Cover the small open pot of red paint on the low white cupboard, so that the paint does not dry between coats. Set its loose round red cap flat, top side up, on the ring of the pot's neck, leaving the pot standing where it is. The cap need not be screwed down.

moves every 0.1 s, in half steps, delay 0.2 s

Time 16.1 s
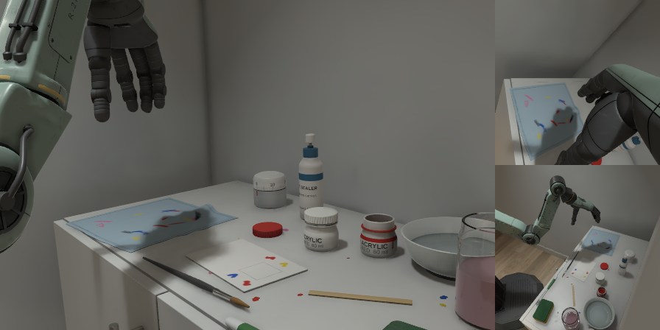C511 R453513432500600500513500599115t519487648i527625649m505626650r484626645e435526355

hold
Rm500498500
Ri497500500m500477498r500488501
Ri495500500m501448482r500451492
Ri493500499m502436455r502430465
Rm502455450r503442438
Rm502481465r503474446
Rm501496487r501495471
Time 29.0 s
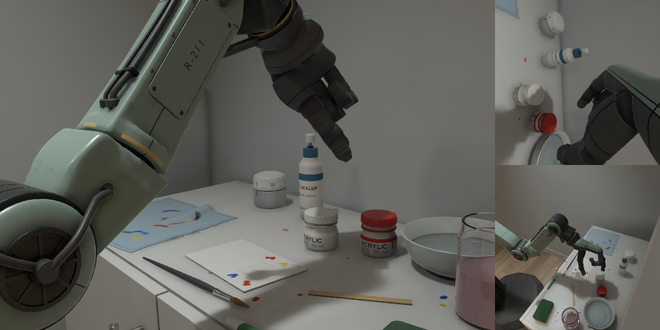C511 R527526409553584489517503599047t520511648i519602650m508553590r486549579e454533337

hold
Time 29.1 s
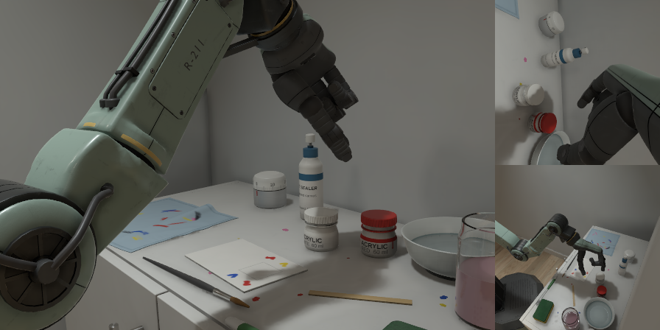C511 R527526409553584489517503599047t520511648i519602650m508553590r486549579e454533337

done
